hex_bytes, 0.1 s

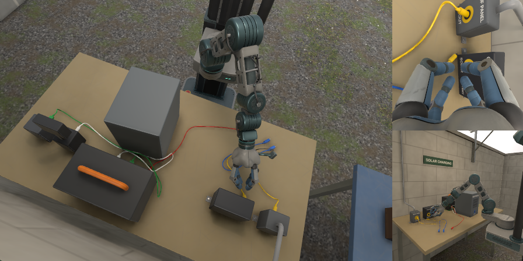R 265 851 172, 8 69 -72, -89 -28 -36, 25, tips 0 -22 157, 22 0 158, 0 21 157, -21 0 157. Base. Camera 922, 8 90 42, 100 -9 0

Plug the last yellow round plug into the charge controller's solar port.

7F77F680283784199DD82800800800800800800800800800800800800800800800
